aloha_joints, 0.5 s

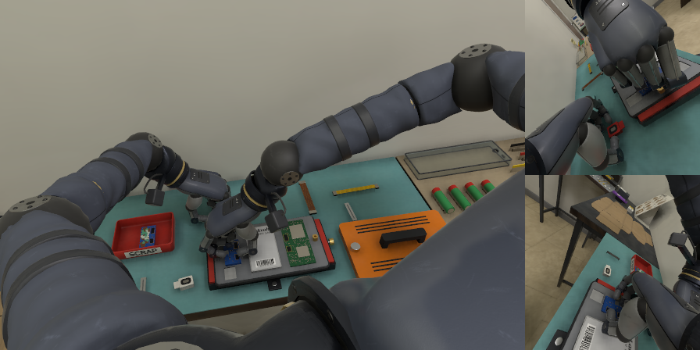R joints 78 11 -107 88 72 -35 14, 470 117 29, -4 0 -100, 32 95 -1, 9, tips 17 30 106, 18 65 108, 6 43 74, -10 40 66, -22 39 59. L joints 71 22 -92 48 123 -65 -90, 598 116 0, 0 0 -100, 20 98 0, 15, tips 17 -26 107, 17 -68 108, 6 -43 74, -10 -40 66, -21 -39 60. Torso joints 754. Base. Camera 19 194 608, 72 -24 -65, -36 -93 -6
[1.232, 0.390, -1.613, 0.838, 2.141, -1.142, -1.569, 0.15, 0.017, -0.026, 0.107, 0.017, -0.068, 0.108, 0.006, -0.043, 0.074, -0.010, -0.040, 0.066, -0.021, -0.039, 0.060, 1.364, 0.198, -1.868, 1.535, 1.249, -0.603, 0.251, 0.09, 0.017, 0.030, 0.106, 0.018, 0.065, 0.108, 0.006, 0.043, 0.074, -0.010, 0.040, 0.066, -0.022, 0.039, 0.059, 0.754, 0.000, 0.000, 0.000]

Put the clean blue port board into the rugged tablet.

[1.232, 0.391, -1.613, 0.839, 2.141, -1.142, -1.568, 0.16, 0.017, -0.026, 0.107, 0.017, -0.068, 0.108, 0.006, -0.044, 0.073, -0.010, -0.040, 0.065, -0.021, -0.039, 0.059, 1.243, 0.178, -1.757, 1.638, 0.650, -0.985, 1.090, 0.04, 0.017, 0.032, 0.106, 0.018, 0.060, 0.108, 0.006, 0.044, 0.074, -0.010, 0.040, 0.066, -0.021, 0.039, 0.059, 0.754, 0.000, 0.000, 0.000]
